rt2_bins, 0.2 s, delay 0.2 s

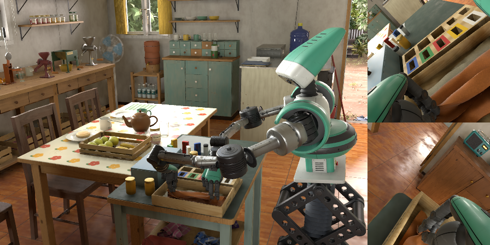R 360 250 848, 1 -1 -100, -5 100 -1, 0, tips 14 44 124, 25 52 126, 5 57 124, -10 43 56, -22 42 51. L 554 256 848, -1 -1 -100, -3 100 -1, 0, tips 14 -40 122, 24 -44 123, 5 -52 124, -10 -43 56, -22 -42 51. Base. Camera -79 1595 1594, 38 -88 -29, -92 -39 -2

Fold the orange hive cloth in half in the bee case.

0 127 126 125 128 128 128 255 128 128 128 128 128 128 128 128 128 128 128 128 128 128 128 128 126 125 128 128 128 255 128 128 128 128 128 128 128 128 128 128 128 128 128 128 128 128 128 128
